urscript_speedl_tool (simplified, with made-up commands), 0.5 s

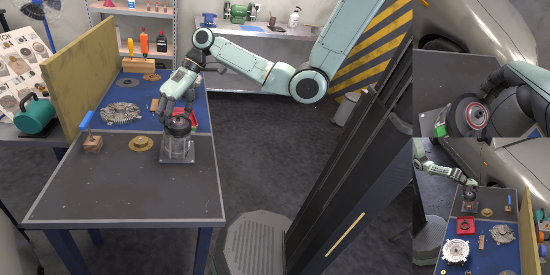R -59 424 652, 0 100 0, -70 0 -71, 61, tips 19 17 149, 31 97 150, 8 97 150, -13 48 80. Base. Camera 582, 6 61 79, 100 -9 0

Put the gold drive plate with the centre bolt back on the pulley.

speedl(in_tool([0.000, 0.000, -0.018, 0.00, 0.00, 0.00]), a=5)
rq_move(118)
set_thumb([0.000, -0.004, 0.000])
set_index([0.000, 0.000, 0.000])
set_middle([0.000, -0.005, -0.002])
set_ring([0.000, 0.000, 0.000])
set_base([0.000, 0.000, 0.000])
